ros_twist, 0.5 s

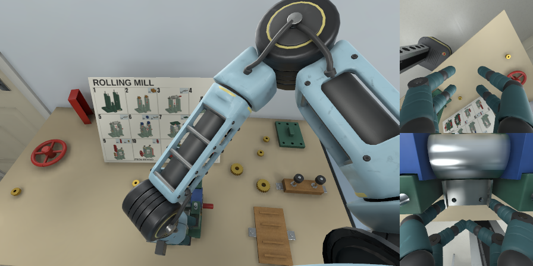R 248 14 961, 5 -4 -100, -35 -94 2, 63, tips 18 -37 130, 19 42 131, -19 4 124, -19 -6 125. L 333 400 1130, 0 0 -100, 87 50 0, 35, tips 18 26 131, 19 -25 131, -19 -26 131, -19 26 131. Base. Camera 125 -18 1485, 60 -17 -78, -28 -96 0

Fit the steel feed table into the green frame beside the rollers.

right_twist: {linear: {x: 0.000, y: 0.001, z: -0.005}, angular: {x: 0.00, y: 0.00, z: 0.00}}
right_gripper: {position: 0.048}
right_thumb: {thumb_x: 0.000, thumb_y: -0.052, thumb_z: 0.018}
right_index: {index_x: -0.001, index_y: 0.079, index_z: 0.038}
right_middle: {middle_x: 0.000, middle_y: 0.031, middle_z: 0.023}
right_ring: {ring_x: 0.000, ring_y: -0.032, ring_z: 0.022}
left_twist: {linear: {x: 0.000, y: 0.000, z: 0.000}, angular: {x: 0.00, y: 0.00, z: 0.00}}
left_gripper: {position: 0.036}
left_thumb: {thumb_x: 0.000, thumb_y: 0.000, thumb_z: 0.000}
left_index: {index_x: 0.000, index_y: 0.000, index_z: 0.000}
left_middle: {middle_x: 0.000, middle_y: 0.000, middle_z: 0.000}
left_ring: {ring_x: 0.000, ring_y: 0.000, ring_z: 0.000}
cmd_vel: {linear: {x: 0.000, y: 0.000}, angular: {z: 0.000}}
